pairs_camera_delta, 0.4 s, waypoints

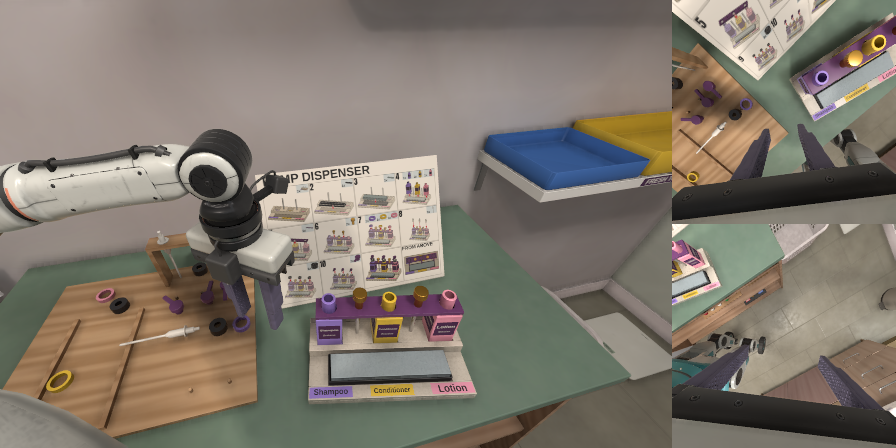R 470 186 66, 0 79 62, 90 27 -34, 128. L -122 142 462, 1 79 62, 93 22 -29, 51. Base. Head 26 38. Camera 575, 0 -79 -62

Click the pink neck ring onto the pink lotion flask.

R: position x=+0 y=+0 z=+0 rotation rx=+0.0 ry=+0.0 rz=+0.0 | L: position x=-145 y=+4 z=+19 rotation rx=-0.2 ry=+3.1 rz=+2.8 | base forward=+0 left=+0 turn_left=+0.0
